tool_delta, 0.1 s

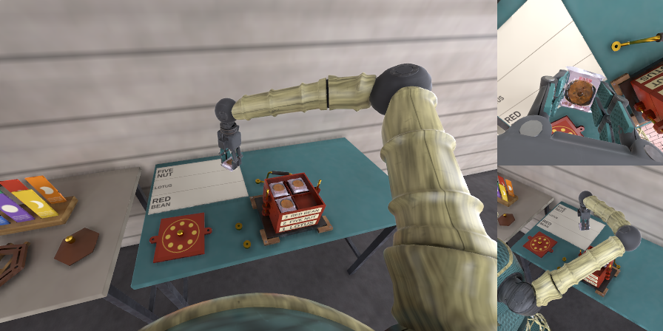R -76 525 628, 0 100 1, 80 1 -60, 51. Base. Head -10 41. Camera 694, 0 66 75, 100 0 0

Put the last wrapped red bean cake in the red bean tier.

R512554489499500483499 B500500500 E501500
